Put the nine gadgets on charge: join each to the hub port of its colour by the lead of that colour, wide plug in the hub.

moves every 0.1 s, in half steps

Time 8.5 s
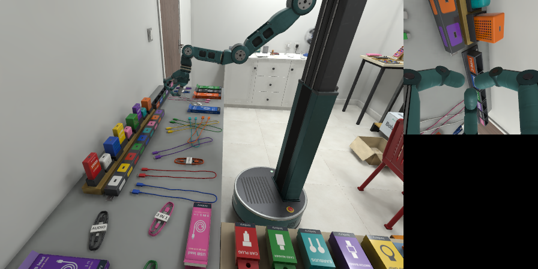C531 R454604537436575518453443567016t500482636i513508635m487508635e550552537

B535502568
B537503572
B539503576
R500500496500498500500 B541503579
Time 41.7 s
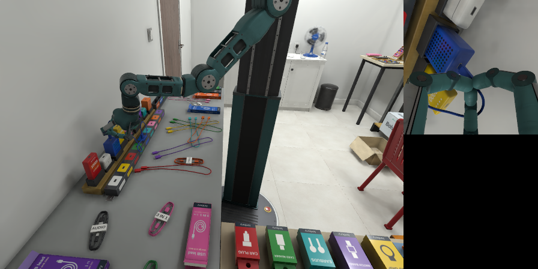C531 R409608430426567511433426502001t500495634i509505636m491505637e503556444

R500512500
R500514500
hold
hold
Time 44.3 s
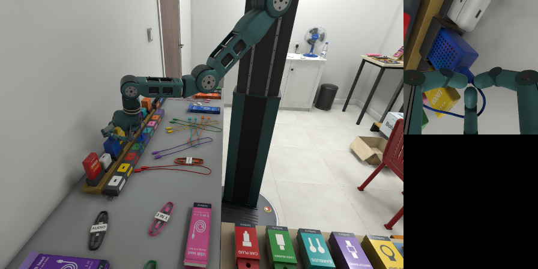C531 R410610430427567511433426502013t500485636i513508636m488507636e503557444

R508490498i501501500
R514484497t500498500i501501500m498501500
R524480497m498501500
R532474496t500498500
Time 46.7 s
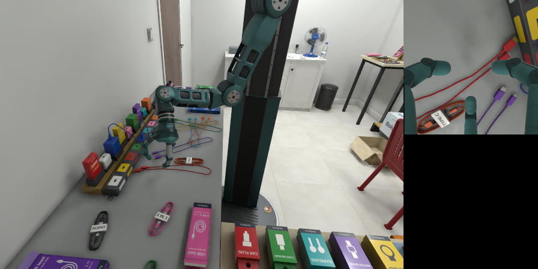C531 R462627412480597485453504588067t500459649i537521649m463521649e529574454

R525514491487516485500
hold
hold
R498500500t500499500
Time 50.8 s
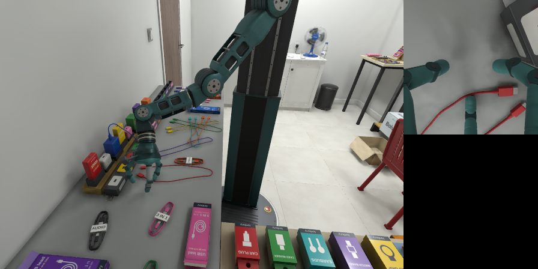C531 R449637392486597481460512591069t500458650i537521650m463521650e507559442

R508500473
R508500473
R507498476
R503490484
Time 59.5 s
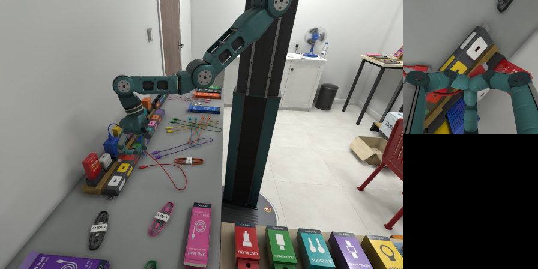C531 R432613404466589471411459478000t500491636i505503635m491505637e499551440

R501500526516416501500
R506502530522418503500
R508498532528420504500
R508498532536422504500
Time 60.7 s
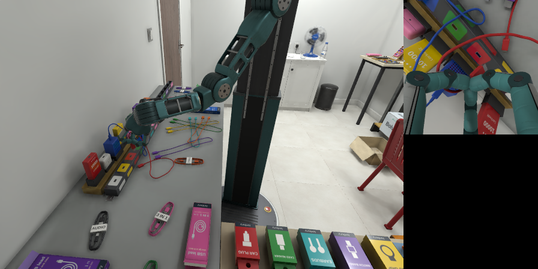C531 R431615425450584520512530405000t500491636i505503635m492505637e514560432

R487526523518462569500
R489536517507470554500
R488538509498480532500
R490528503497490514500t500511493i489493491m513492489
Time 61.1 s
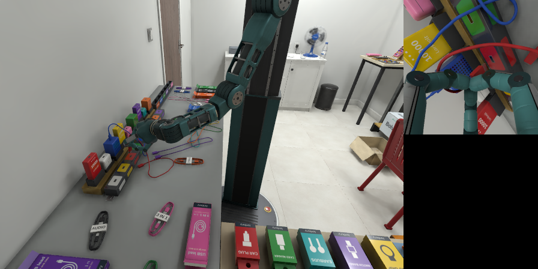C531 R428621428423563511519539410000t500491636i505503635m492505637e527570440

Rt500509494i491495493m511494491
hold
hold
hold
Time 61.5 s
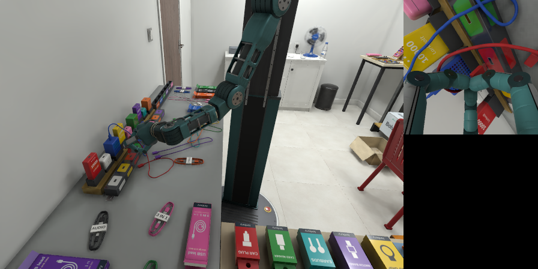C531 R428622428423562511519539410000t500491637i505503635m492505637e527571441

hold
hold
R500500502
hold
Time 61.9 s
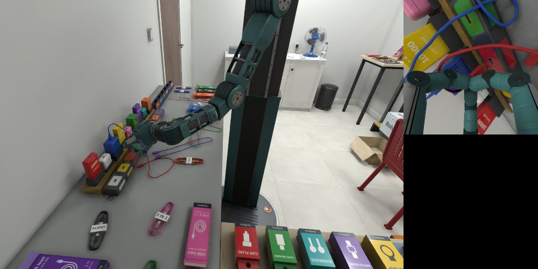C531 R428622428423563511519539410000t500491637i505503635m492505637e527571441

hold
hold
R500506498
R500514498502500500500
R500514496
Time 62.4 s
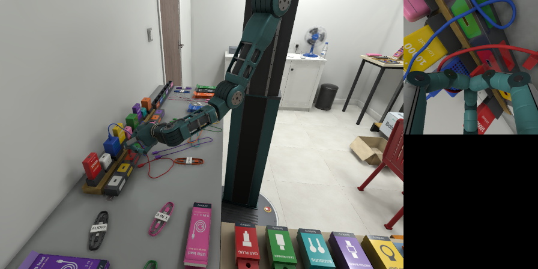C531 R428624428423562511519540410000t500491637i505503635m492505637e526570440

R498512498502498500500
R496508498
R496506500
R496504498
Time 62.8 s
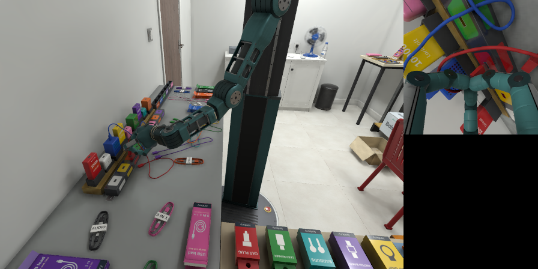C531 R427625428423562511519540410000t500491637i505503635m492505637e525569439

R498504498
R498508498t500510493i490494492m512493490
R500510498t500511492i488493490m514492488
R500514500t500512491i487493489m515491487
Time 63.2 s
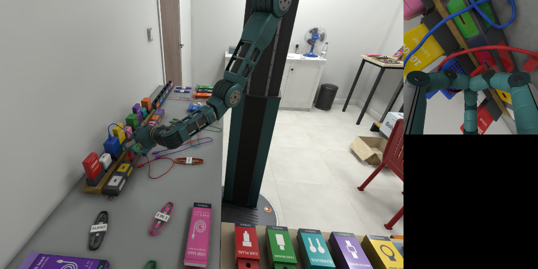C531 R427625427422562511519540410000t500491637i505503635m492505637e524569438

R500516500i486492488m516491486
hold
hold
R500508500500500498500
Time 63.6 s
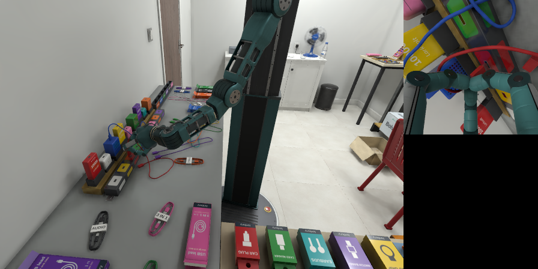C531 R427625427422561511519540410000t500491637i505503635m491505637e524568438

R500500502500500500500
R500498502
R500496500
R502496500504502498500t500511492i488493490m514492488
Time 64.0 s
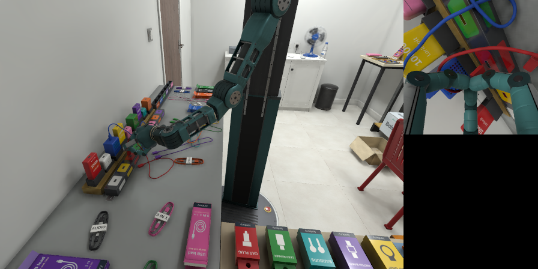C531 R427625427422562511519540410000t500491637i505503635m492505637e525569439

R502496502506504496500t500509493i490494492m512493490
hold
R500502500
R500504500
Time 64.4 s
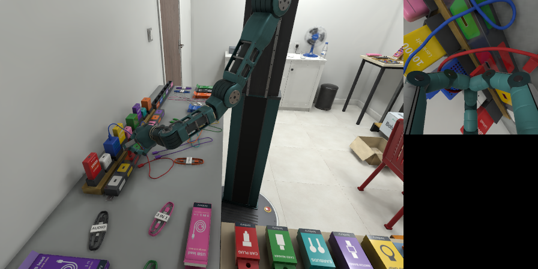C531 R427625427423563514518542411000t500491637i505503635m492505637e524568438

R500504500
R500504500
R500504500
R500508500t500510493
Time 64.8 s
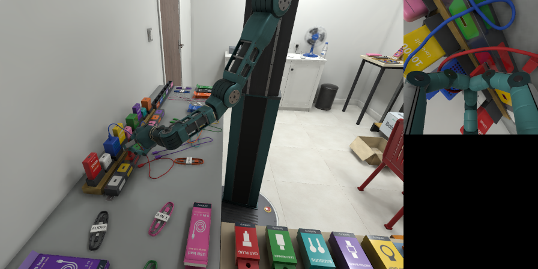C531 R427625427423562514518542411000t500491637i505503635m492505637e523568438

R500510500t500511492i488493490m514492488
R500512500t500512491i487492489m515491487
R500516502i486492488m516491486
hold
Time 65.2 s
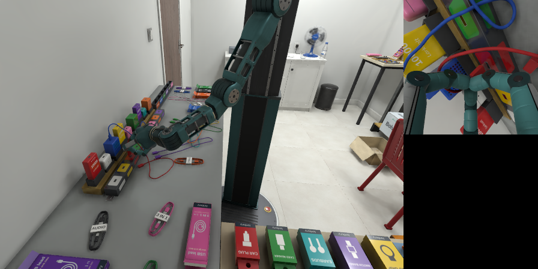C531 R427625427423562514517542411000t500491637i505503635m492505637e522567437

hold
R500508500500500498500
R500500500500500500500
R500498500
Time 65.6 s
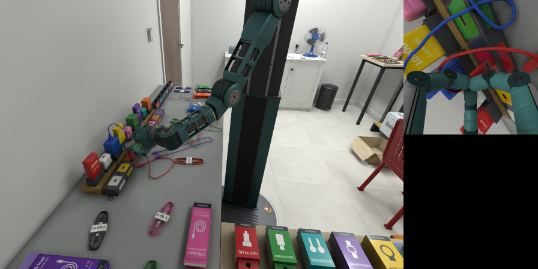C531 R427625427423562514517542411000t500491637i505503635m492505637e523568437

R498496500
R502496500498498500500t500509493i490494492m512493490
R504496502498494500500
hold
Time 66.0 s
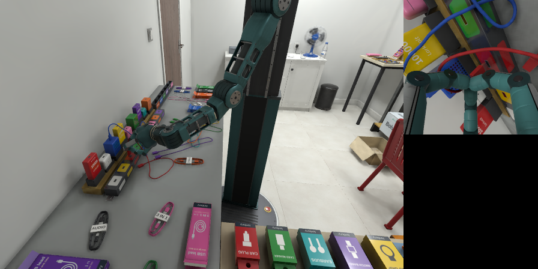C531 R427624427422562511520541411000t500491637i505503635m492505637e525569439

R502502502
hold
R500504500
R500504500
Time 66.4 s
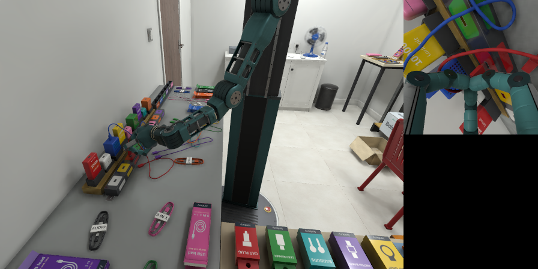C531 R427625427422562511520541411000t500491637i505503635m492505637e525569439

R500504500
R500506500t500510493
R500508500t500511492i488493490m514492488
R500512500t500512491i487492489m515491487
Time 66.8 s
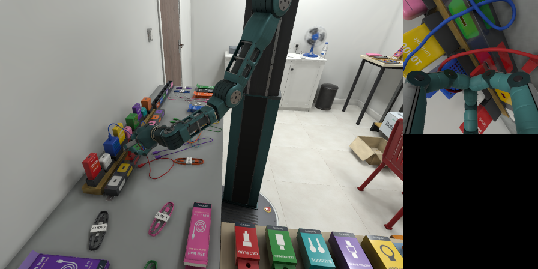C531 R427625427422561511519541411000t500491637i505503635m492505637e525569439

R500514500i486492488m516491486
Rt500513491
hold
hold
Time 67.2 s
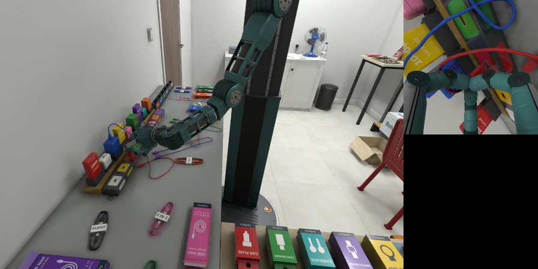C531 R427625427422561511519541411000t500491637i505503635m492505637e524569438

R500508502500500500500
R500500502
R500498500
R498494500t500513490
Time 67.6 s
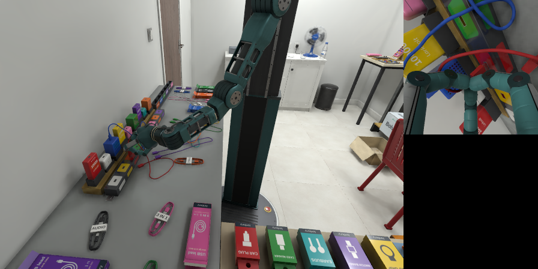C531 R427625427422561511519541411000t500491637i505503636m492505637e525569439

R500494500500496496500t500510493i490494492m512493490
R500496502500492492500
R500498502500494492500
hold
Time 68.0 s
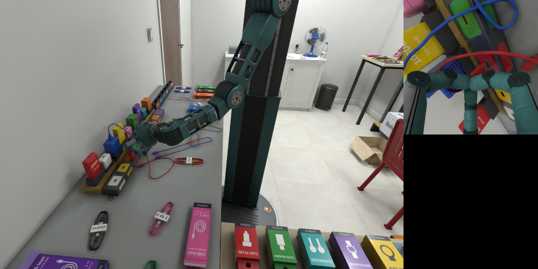C531 R427624427424565508524540412000t500491637i505503636m492505637e527570441

R500502500
R500504500
R500504500
R502504500
